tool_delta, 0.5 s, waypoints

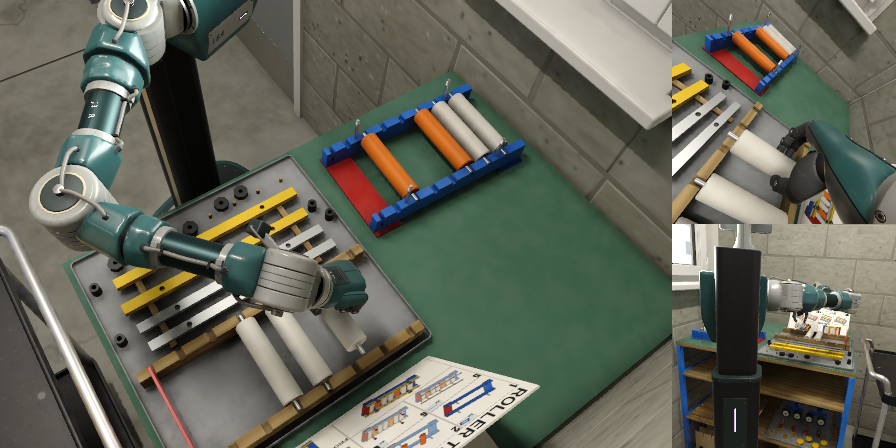R 38 894 388, -7 100 -6, 82 9 56, 31, tips 15 24 124, 24 69 125, 6 70 125, -10 40 59, -21 40 53. Base. Camera 1013, 5 86 51, 100 -5 0

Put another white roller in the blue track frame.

R553595458489501502485t504533488i498484495m499483494r499501498l500502497 B500500500
